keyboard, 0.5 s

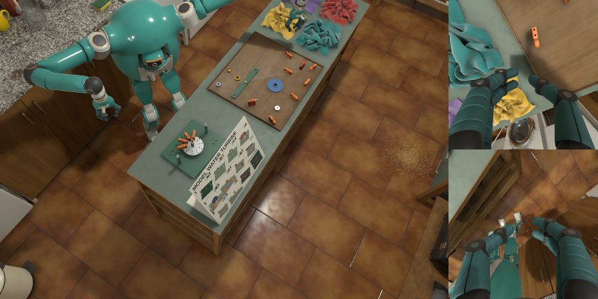R -507 1345 797, 1 100 -1, -96 1 -27, 30, tips 0 -24 146, 12 23 147, -12 23 147. L 422 1367 1392, -1 100 -1, -92 -1 -39, 16, tips 0 17 145, 12 -16 147, -12 -16 147. Base. Camera 1520, 2 91 42, 100 -2 0

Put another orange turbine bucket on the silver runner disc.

B -30 84 -9.0
